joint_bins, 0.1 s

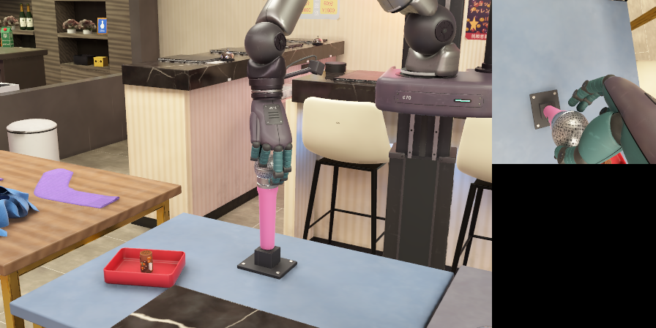R joints 51 48 25 92 -16 41 -58, 464 -252 220, -38 -28 -88, 71 52 -47, 57, tips 15 10 125, 23 83 126, 6 83 125, -10 40 66, -22 39 60. Torso joints 827. Base. Camera 1532 87 548, -90 -33 -28, -34 94 0

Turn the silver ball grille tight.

133 131 137 128 119 137 93 153 128 128 128 128 128 128 128 128 128 128 128 128 128 128 128 128 128 128 128
